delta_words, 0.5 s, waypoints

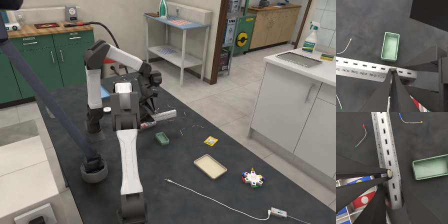R -63 641 962, 47 85 23, 42 1 -91, 27. L -49 610 975, 29 76 -59, -91 2 -42, 4. Camera 727, 2 53 85, 100 -3 0

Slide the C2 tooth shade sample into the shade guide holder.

R right 0 close 5 L left 1 down 1 tipaway 0 open 15
